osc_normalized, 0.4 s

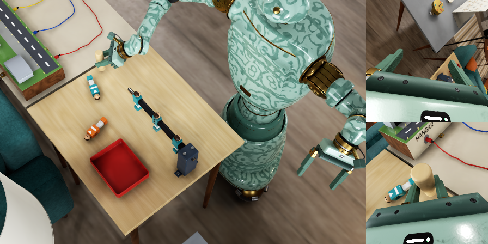R 515 -503 73, 60 -55 -58, -67 -74 0, 33. L 370 467 396, 63 8 -77, 56 -74 38, 110. Base. Camera 1071 581 1688, -35 -35 -87, -76 64 5

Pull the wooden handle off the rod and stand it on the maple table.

[0.001, -0.003, -0.113, -0.009, 0.000, 0.003, 1.00, 0.000, 0.000, 0.000, 0.000, 0.000, 0.000, -1.00, 0.000, 0.000, 0.000]
